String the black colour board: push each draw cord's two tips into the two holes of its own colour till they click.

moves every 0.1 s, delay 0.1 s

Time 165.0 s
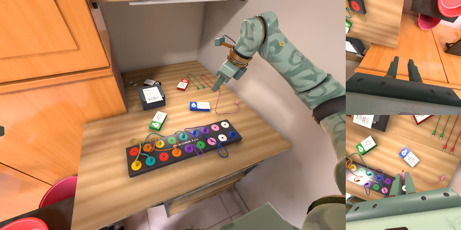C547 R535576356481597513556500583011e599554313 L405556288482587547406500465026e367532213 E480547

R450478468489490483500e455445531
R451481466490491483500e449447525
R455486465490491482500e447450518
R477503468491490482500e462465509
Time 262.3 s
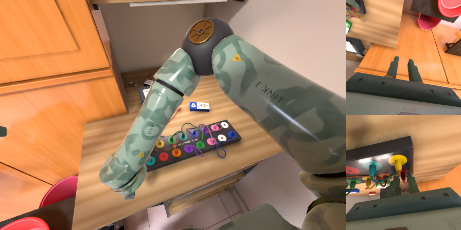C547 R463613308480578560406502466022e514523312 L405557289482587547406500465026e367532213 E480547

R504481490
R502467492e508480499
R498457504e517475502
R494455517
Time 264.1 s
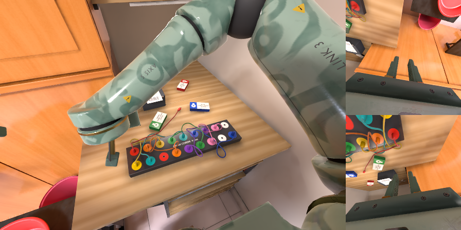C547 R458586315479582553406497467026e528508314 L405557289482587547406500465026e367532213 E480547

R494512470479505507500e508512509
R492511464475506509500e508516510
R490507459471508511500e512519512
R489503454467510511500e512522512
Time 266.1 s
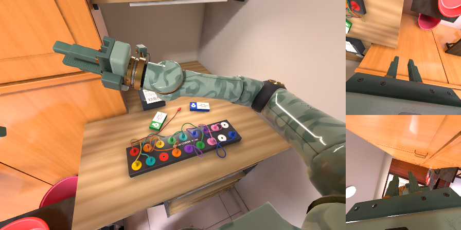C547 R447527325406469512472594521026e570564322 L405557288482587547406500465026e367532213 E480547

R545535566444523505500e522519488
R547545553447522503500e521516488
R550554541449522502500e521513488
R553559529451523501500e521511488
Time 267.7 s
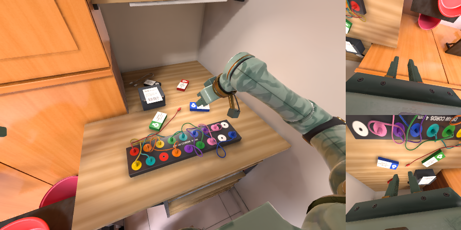C547 R530588346475588541415500448026e605572301 L405557288482587547406500465026e367532213 E480547

R529501484489509495500e511494494
R526500486491507496500e509494494
R522499488493506496500e509495494
R519498490494505497500e507495495
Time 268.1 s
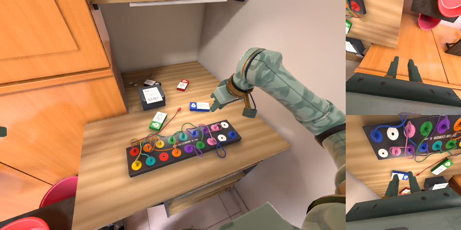C547 R542588340485594530409499459026e609570298 L405557288482587547406500465026e367532213 E480547

R515498492495504497500e505496497
R512499494497503498500e504497497
R508499495498502498500e503497498
R504499497e502498500
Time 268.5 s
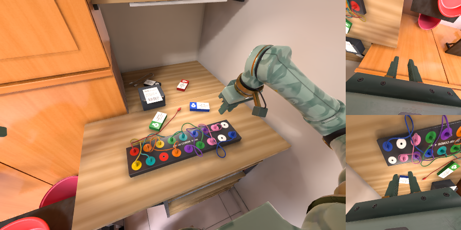C547 R548588337490596525407500464026e611569297 L405557288482587547406500465026e367532213 E480547

R502499499e500499500
hold
hold
R500500499
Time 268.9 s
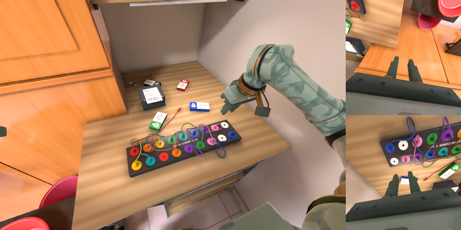C547 R549588336491597524407500464026e612569297 L405557289482587547406500465026e367532213 E480547

L501500500
L508502506499502500500
L517506513498504500500
L522509517497509499500
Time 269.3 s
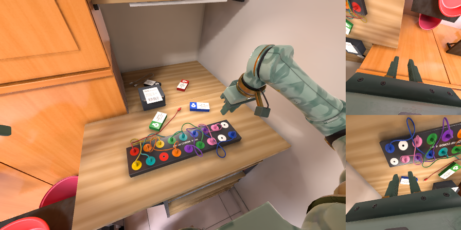C547 R549588336491597524407500464026e612569297 L408558291484587546405499468026e367532218 E480547

L523509518495515498500
L523508518492521498500
L524509518490525499500
L525509519490527500500
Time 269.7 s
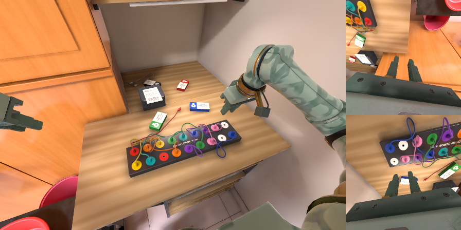C547 R549588336491597524407500464026e612569297 L418562299498592539400499495026e370534230 E480547

L525510520490528500500
L525509520490528502500
L525510520489528503500
L525509520490528504500
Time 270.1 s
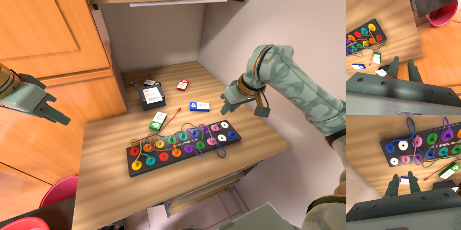C547 R549588336491597524407500464026e612569297 L428566308508597522407500536026e377536246 E480547

L525509519491528505500e528505539
L525509519492528507500
L526510519492529507500
L525509519493528508500
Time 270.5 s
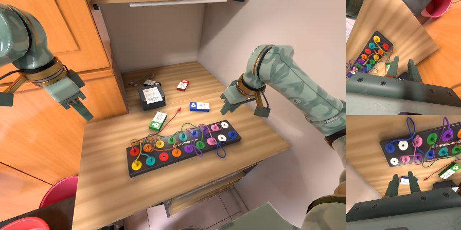C547 R549588336491597524407500464026e611569297 L439571317505600505430500571026e390537262 E480547

L525509519494528509500
L525509519495528510500
L525509519496528510500
L526509520497528510500
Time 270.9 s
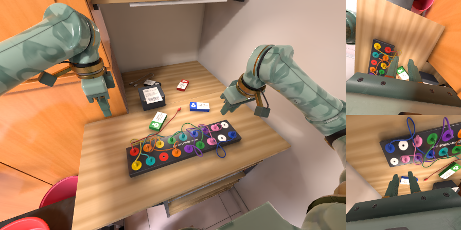C547 R549588336491597524407500464026e611569297 L450575325492600496465501594026e407537275 E480547

L525509520499528511500e541499518
L525509519500528511500e538498514
R500499499 L525508519501528511500
L525509519502528511500e536507509
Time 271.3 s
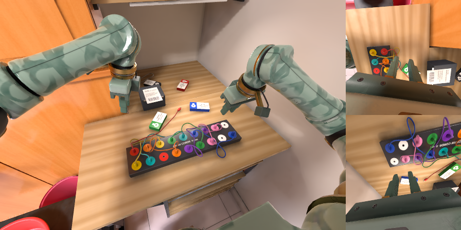C547 R549588336491597524407500464026e612569297 L460579333476597500505501600026e424537281 E480547

L525509520503529511500e533510506
L525509520505529511500
L525509519506528510500
L525509520507528509500
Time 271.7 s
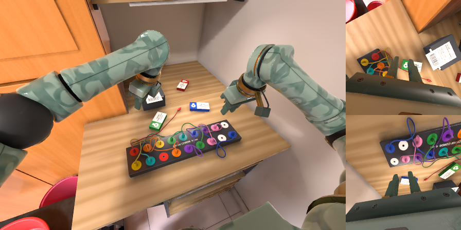C547 R549588336491597524407500464026e612569297 L471583342464592517546501589026e438543284 E480547

L525509520508528509500
L525509520509529508500
L525509520509529507500
L525509519510529506500
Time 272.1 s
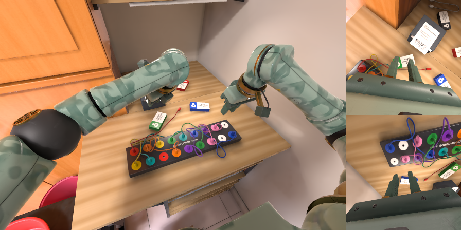C547 R549588336491597524407500464026e612569297 L481587350465584541577501563026e444551283 E480547

L525510519511529505500
L524510520512529504500
L523510520512529503500
L524512519512529501500
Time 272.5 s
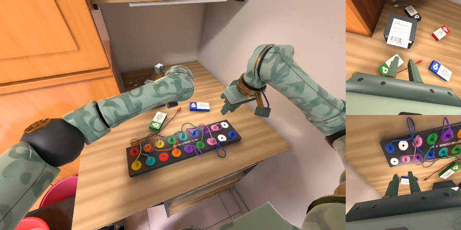C547 R549588336491597524407500464026e612569297 L492592359482574565596501526026e442556282 E480547

L523513518512529500500
L522515518512529499500
L521517517511528498500
L519519514510525497500
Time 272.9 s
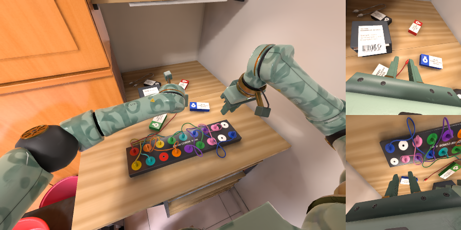C547 R549588336491597524407500464026e612569297 L501599366510563577599500487026e438560281 E480547

L516521512509521497500
L511523508506515497500
L507524504504509498500
L503522502502505499500
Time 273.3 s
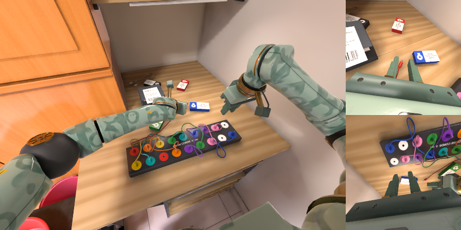C547 R549588336491597524407500464026e612569297 L506608371529555578594500465026e438565280 E480547

L501517500
L500510499
hold
hold
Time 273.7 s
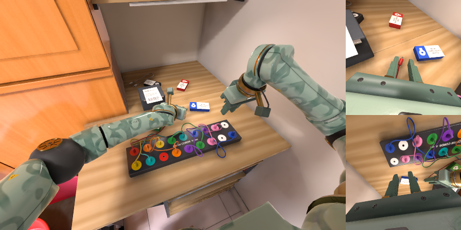C547 R549588336491597524407500464026e612569297 L507614371531555578593500463026e439567279 E480547

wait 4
L499498500
hold
hold
hold
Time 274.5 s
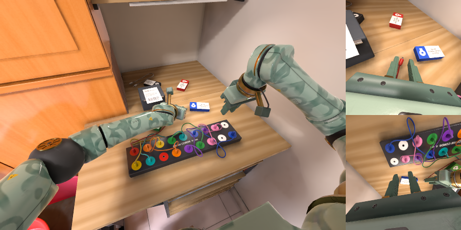C547 R549588336491597524407500464026e612569297 L507613371531555578593500463026e439567279 E480547

L500502504500499499500
L500505508500498499500
L500506506
L500507501
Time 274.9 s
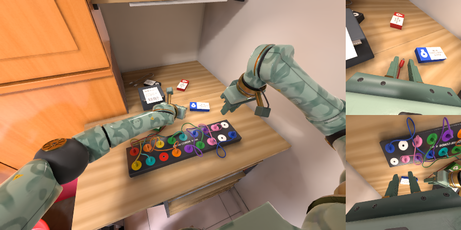C547 R549588336491597524407500464026e611569297 L506615373530555578594499465026e442567279 E480547

L500507499
L500507499
L500506500
L500505500
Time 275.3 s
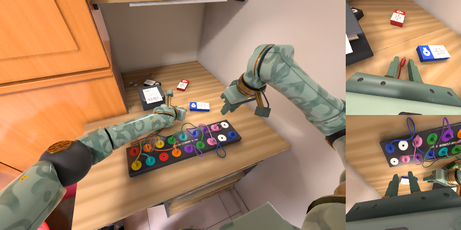C547 R549588336491597524407500464026e612569297 L506618373530555578594499465026e443569278 E480547

hold
L499502499500500500474
hold
hold
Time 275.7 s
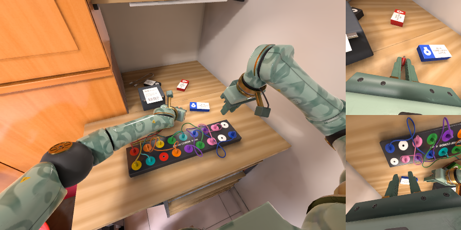C547 R549588336491597524407500464026e612569297 L506618373530554579594500465011e443570278 E480547

hold
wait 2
L499492497499501498500
L499482494498502495500
L497473491495499490500
